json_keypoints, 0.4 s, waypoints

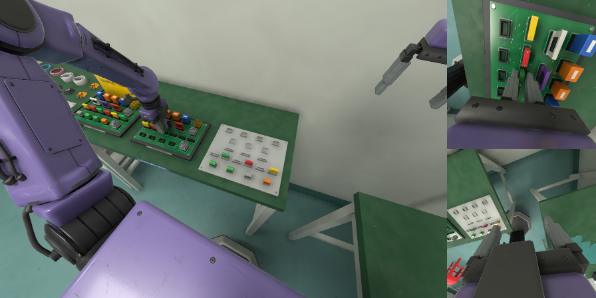R 570 -187 321, 0 0 -100, 0 -100 0, 94. L 407 468 41, 0 0 -100, 99 12 0, 18. Camera 114 33 541, 51 27 -82, 46 -89 0
{"right": {"points": [569.8, -187.3, 440.8, 569.9, -130.2, 320.8, 569.9, -244.2, 320.8]}, "left": {"points": [407.1, 468.1, 161.5, 426.0, 470.7, 41.5, 388.4, 466.2, 41.5]}}

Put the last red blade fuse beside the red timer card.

{"right": {"points": [570.4, -186.7, 440.3, 570.4, -129.7, 320.3, 570.5, -243.7, 320.4]}, "left": {"points": [409.3, 432.7, 189.2, 428.2, 435.2, 69.2, 390.6, 430.7, 69.2]}}
